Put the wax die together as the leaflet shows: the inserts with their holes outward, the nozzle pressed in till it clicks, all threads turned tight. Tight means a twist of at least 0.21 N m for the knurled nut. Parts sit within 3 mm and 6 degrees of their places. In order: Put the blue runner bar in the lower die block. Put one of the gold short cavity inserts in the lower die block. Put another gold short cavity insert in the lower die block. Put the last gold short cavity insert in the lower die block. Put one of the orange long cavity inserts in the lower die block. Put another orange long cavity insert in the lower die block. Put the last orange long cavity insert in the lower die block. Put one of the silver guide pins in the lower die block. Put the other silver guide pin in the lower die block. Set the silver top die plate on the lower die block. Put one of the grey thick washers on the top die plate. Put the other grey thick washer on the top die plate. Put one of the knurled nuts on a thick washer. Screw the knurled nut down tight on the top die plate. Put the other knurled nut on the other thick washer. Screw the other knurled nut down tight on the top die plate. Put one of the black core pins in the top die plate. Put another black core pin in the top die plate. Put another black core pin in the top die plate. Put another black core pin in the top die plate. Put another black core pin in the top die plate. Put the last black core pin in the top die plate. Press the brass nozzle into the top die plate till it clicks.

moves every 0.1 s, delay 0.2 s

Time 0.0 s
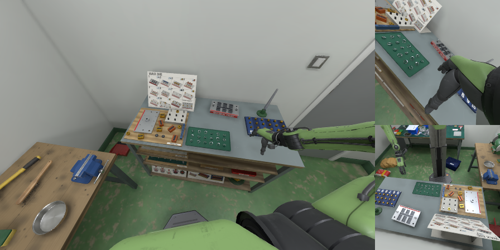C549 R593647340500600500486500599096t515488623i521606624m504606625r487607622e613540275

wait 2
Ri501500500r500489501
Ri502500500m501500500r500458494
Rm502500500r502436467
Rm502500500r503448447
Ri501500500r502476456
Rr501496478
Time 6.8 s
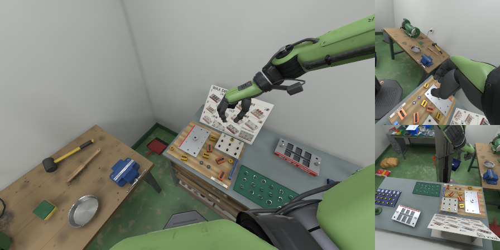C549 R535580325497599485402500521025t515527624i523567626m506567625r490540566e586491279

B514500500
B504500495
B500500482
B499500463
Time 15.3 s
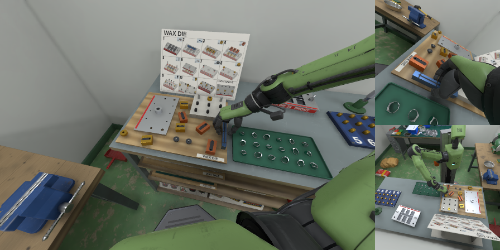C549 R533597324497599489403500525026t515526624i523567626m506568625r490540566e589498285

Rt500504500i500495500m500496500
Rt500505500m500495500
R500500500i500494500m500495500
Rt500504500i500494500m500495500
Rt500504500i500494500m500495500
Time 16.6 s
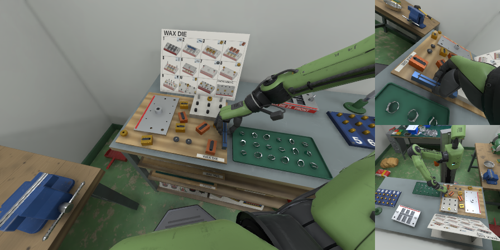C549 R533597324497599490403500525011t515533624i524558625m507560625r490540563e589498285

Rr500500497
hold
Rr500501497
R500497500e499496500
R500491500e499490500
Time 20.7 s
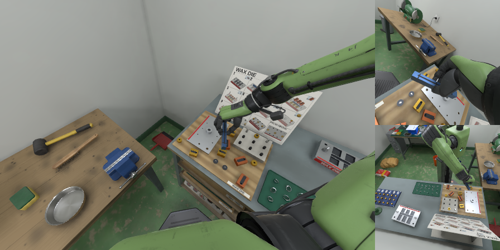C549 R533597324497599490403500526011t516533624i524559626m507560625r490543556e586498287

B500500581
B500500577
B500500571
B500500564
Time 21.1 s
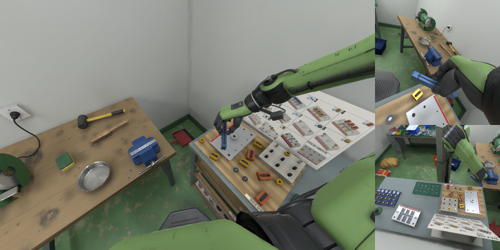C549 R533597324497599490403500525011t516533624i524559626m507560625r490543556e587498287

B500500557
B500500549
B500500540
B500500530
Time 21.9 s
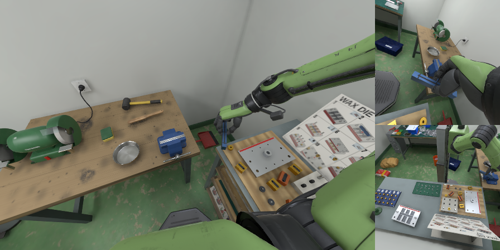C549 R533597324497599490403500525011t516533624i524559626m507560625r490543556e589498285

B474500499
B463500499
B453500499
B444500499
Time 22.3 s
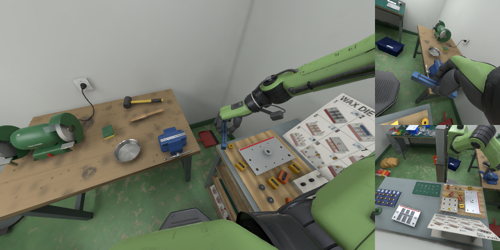C549 R533597323497599489403500525011t516533624i524559626m507560625r490543556e589498281

B437500500
R500499499 B433500500
B430500500
B429500499
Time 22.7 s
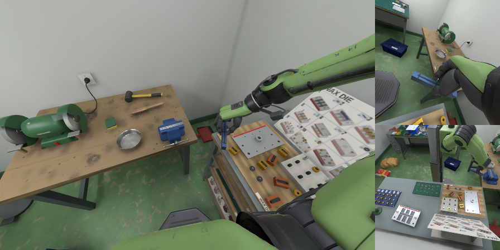C549 R533597324497599490403500525011t516533624i524559626m507560625r490543556e589498281

B430500499
B433500499
Rt503519493m499490495 B438500499
B446500500
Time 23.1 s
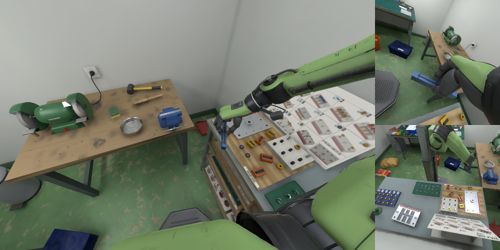C549 R533597324497599490403500525011t516533624i524559626m507560625r490543556e589498281

B455500500
B465500500
B476500500
B488500500
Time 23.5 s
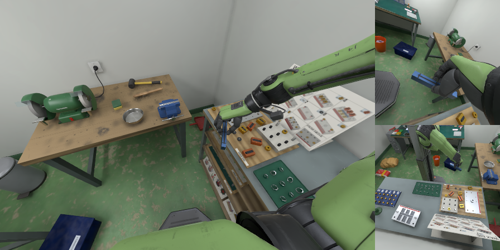C549 R533597324497599490403500526011t517533624i524559626m507559625r490543556e589498284

B497500497
B501500489
B501500478
Rm499491496 B500500467
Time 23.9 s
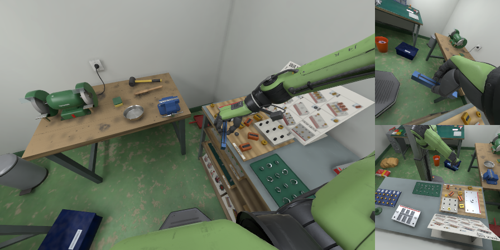C549 R533597324497599490403500526011t517533624i524559626m507559625r490543556e589498284

R501499498 B500500457
B500500448
B500500440
B500500433
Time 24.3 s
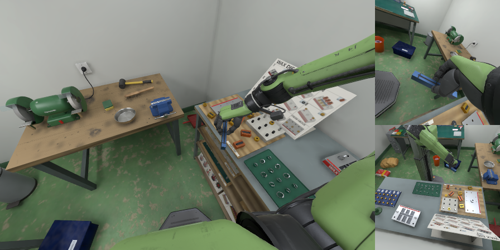C549 R533597324497599490403500526011t517533624i524559626m506559625r490543556e590498283

B500500427
B500500422
B500500418
B500500415
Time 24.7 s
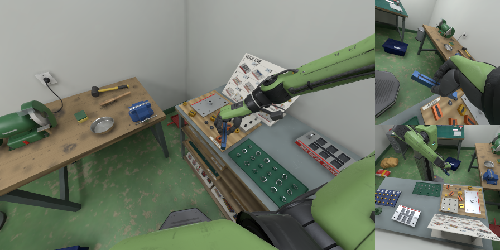C549 R533597324497599490403500526011t517533624i524559626m506559625r490543556e590498282

B500500414
B500500414
B500500416
B500500419
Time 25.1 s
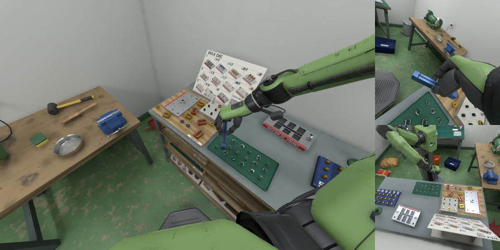C549 R533597324497599490403500526011t517533624i524559626m506559625r490543556e591498282

B500500423
B500500428
B500500435
B500500444
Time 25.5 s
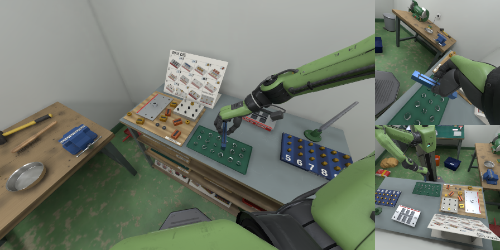C549 R533597324497599490403500526011t517533624i524559626m506559625r490543556e590498282

B500500452
B500500462
B500500472
B500500482
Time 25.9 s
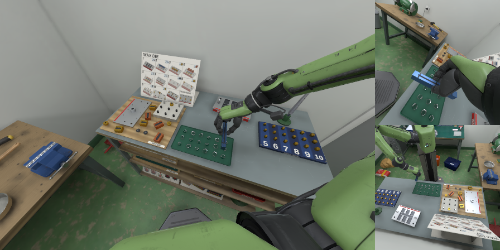C549 R533597324497599490403500526011t517533624i524559626m506559625r490543556e589498284

hold
Rt501519493i498489496m499492497
hold
hold
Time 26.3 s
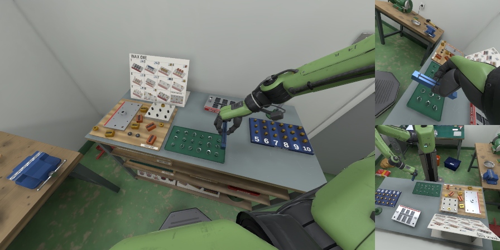C549 R533597324497599490403500526011t517533624i524559626m506559625r490543556e589498285

hold
hold
R500501502502502502500
R501502505504504505500
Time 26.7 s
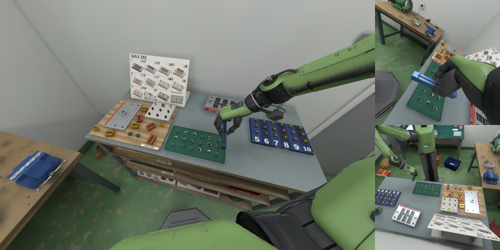C549 R533597324497599490403500526011t516533624i525559626m506560625r490543556e589498285

R502503508506506508500
R504504510507508509500
R504506512509510510500
R504506513510511511500
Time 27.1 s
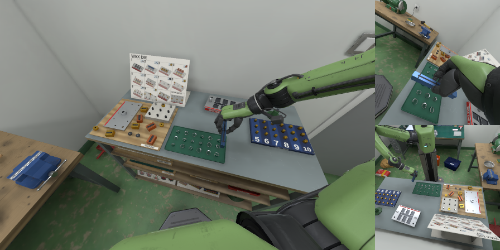C549 R534599327487599498406489533011t516533624i525559626m506560625r490543556e597505281

R504506513510512511500
R506506513509513511500
R506506513509514510500
R507505513509515510500
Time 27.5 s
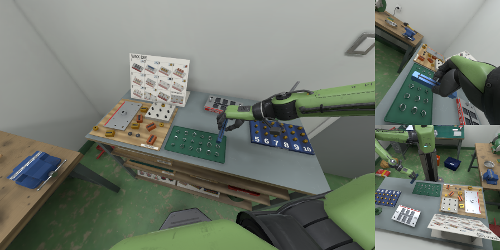C549 R535601333473595514416470545011t516533624i525559626m506560625r490543556e609521274

R507505513509515509500
R508505513508515509500
R508505513507515509500
R509504513507516509500
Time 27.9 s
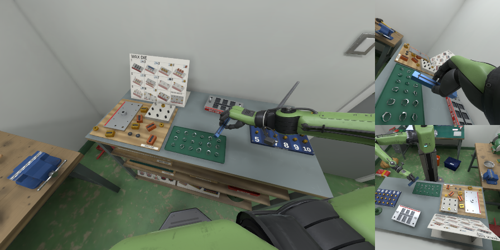C549 R538603339466588532432453556011t516533624i525559626m506560625r490543556e617541264

R509504512507517508500
R509504512506517508500
R510504513506517507500
R510505514505518507500
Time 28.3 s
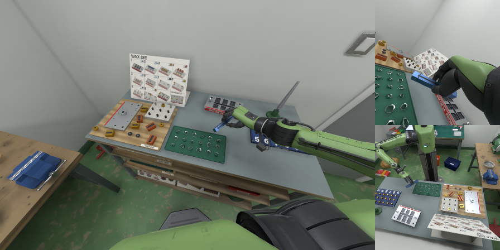C549 R542605345465580548453440565011t516533624i525559626m506560625r490543556e618563254

R510504515504518507500
R510504515503518507500
R510504516502518507500
R509504517501518507500
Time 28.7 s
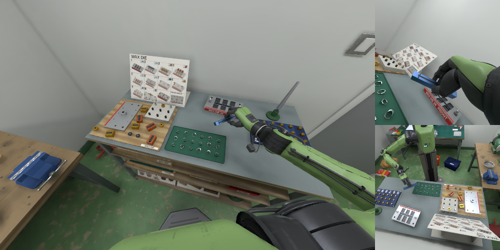C549 R547607352471574561476433570011t516533624i525559626m506560625r490543556e612585247

R509505520500519506500
R508506522499519506500
R507507525497518506500
R506508528495518506500
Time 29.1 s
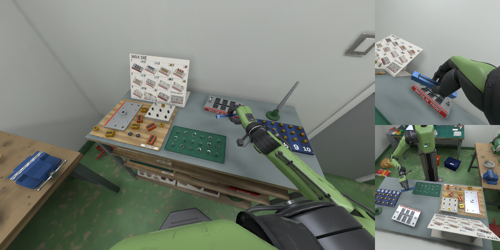C549 R551609360482572567501432573011t516533624i525559626m506560625r490543556e598606248

R504509532492517505500
R502509536489516504500
R502509540487514503500
R502509542485511503500
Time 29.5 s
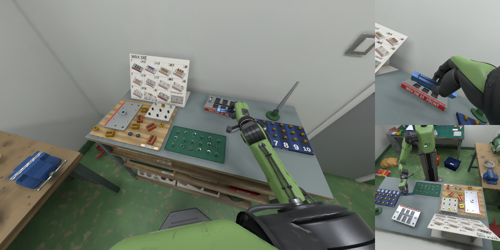C549 R554613372491578562524441577011t516533624i525559626m506560625r490543556e578620260

R503509544484509502500
R505508545483508502500
R506507544482506501500
R507506542483504501500
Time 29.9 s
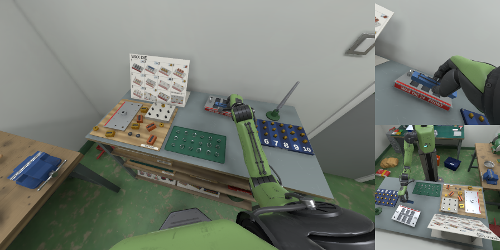C549 R555618389495590544537461584011t516533624i525559626m506560625r490543556e562618282

R507505539484503501500
R508504535486502502500t503519493i497488496m500491496
R507503530488502502500
R506502524489501502500
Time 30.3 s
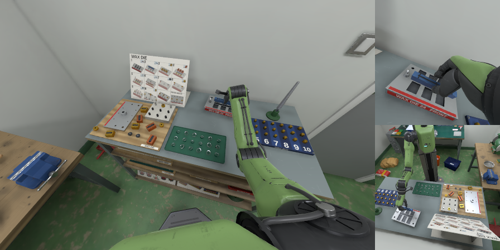C549 R557621405495597522542483589011t516533624i525559626m506560625r490543556e553604302

R505501518491501502500
R503500513494500501500
R502500508496500501500
R501499504497500501500
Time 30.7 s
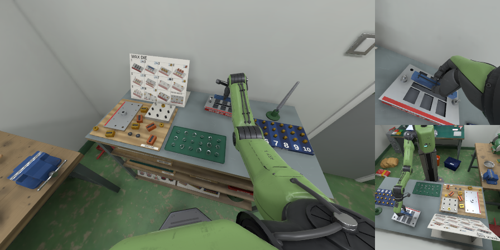C549 R558622412492599508543496590011t516533624i524559626m506559625r490543556e550590313

R500499502
hold
hold
hold
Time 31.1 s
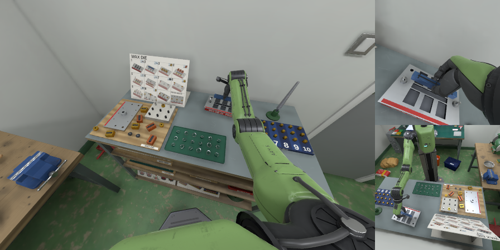C549 R558622413491599505543499590011t516533624i524559626m506559625r490543556e549586315

hold
hold
R501499500
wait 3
R502507498500500499500
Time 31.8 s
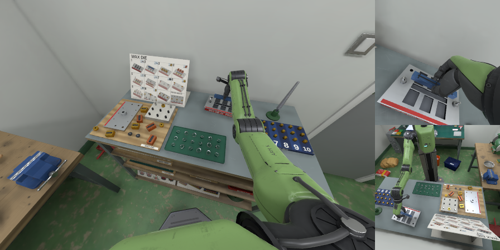C549 R558622414491599506543499590011t516533624i524559626m506559625r490543556e549586315

R505516497500499498500
R506523496501499498500
R505522497
R502518498
R501511499
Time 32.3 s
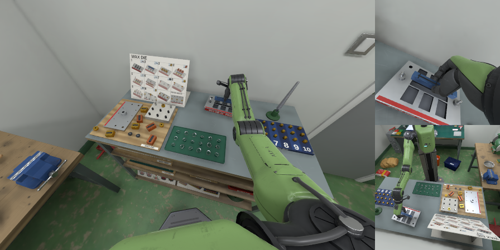C549 R560629412493600506542497591011t516533624i524559626m506559625r490543556e550590313

R499505499
hold
R500499500
hold
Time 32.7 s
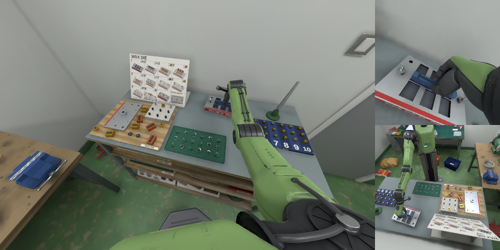C549 R560633412493600506542497591011t516533624i524559626m506559625r490543556e550591313

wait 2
R499500500
R499501500
R499502500
R500502500
R500503500
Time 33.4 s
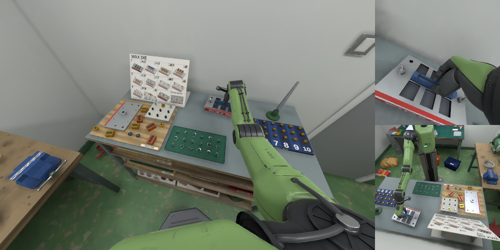C549 R560634412493600507542497591011t516533624i524559626m506559625r490543556e550591313

R500503500
R499504499
R500505500
R500505500
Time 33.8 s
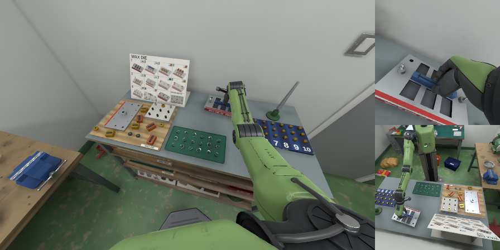C549 R560635412493600507542497591011t516533624i524558626m506559625r490543556e550591313

R500503500501500500500
R500503499
hold
hold
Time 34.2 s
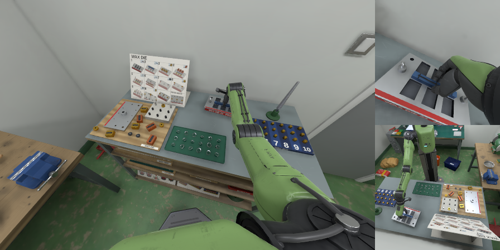C549 R560637412493599507542496591011t516533624i524558626m506559625r490543556e550591313

R500502500t501510497i499494498m500496498
Rt500499500i500499500m500499500
Rt500499500i500502500m500502500
Rt500498500i500503500m500503500
Rt500497500i500504500m500504500
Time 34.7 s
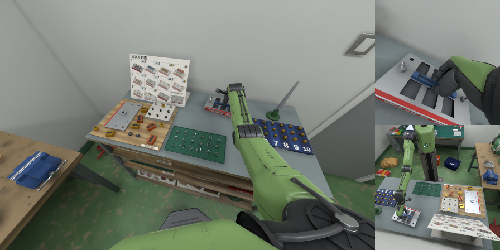C549 R560637413493599508542496591013t516531624i524559626m507560625r490543556e550591313

Rt500496500i500506500m500505500r500499502
Rt500496500m500503500r500499505
Rt499498500r500499505
Rt499501500i500500499r500499506
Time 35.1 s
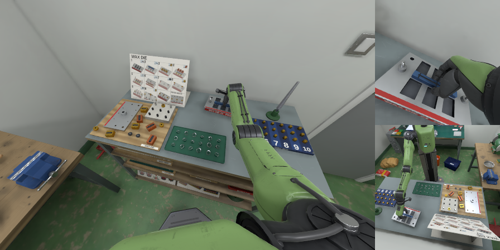C549 R560637412493599507542497591021t516528624i524564626m507565625r490542557e550591313

Rr500499505
Rr500499504
hold
hold
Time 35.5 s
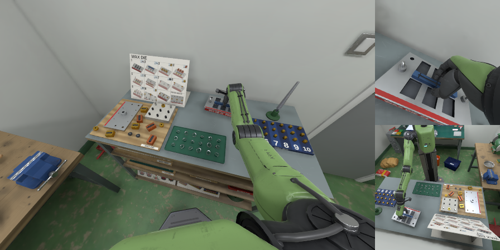C549 R560637412493599507542496591022t515528624i524565625m507565625r490541564e550591313

R500490500
R500480499
R502470496500501499500
R505468489499502499500
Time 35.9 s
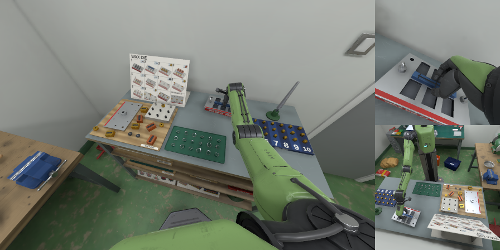C549 R560634412493599507542496591022t515528624i524565625m507565625r490541565e550591312

R511472476497504498500
R516482463495506497500
R519493454494508497500
R521500450495511498500
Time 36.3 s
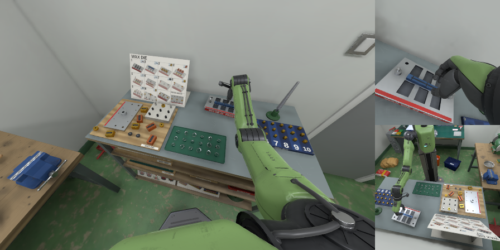C549 R564623403496600504546498589022t515528624i524565625m507565625r490541565e555596308

R521502449496513498500
R520501451498514499500
R518500457499513499500
R515501464499511499500
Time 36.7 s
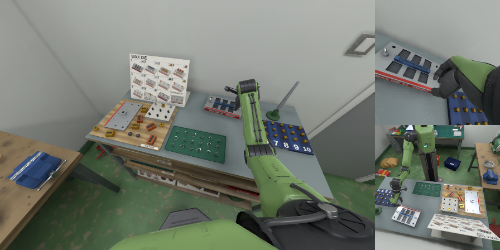C549 R572622383499600500561500580022t515528624i524565625m507565625r490541565e564606296

R511501474499508499500
R507501482499506499500
R504501490
hold
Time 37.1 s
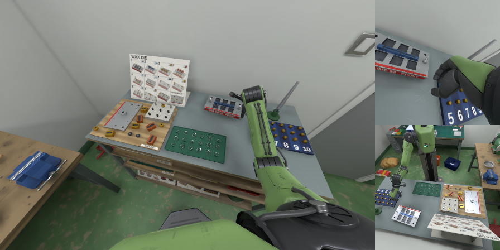C549 R577623371500600500570500571022t515528624i524565625m507565625r490541565e570609289

hold
hold
B501500503
B504500513
B508500527
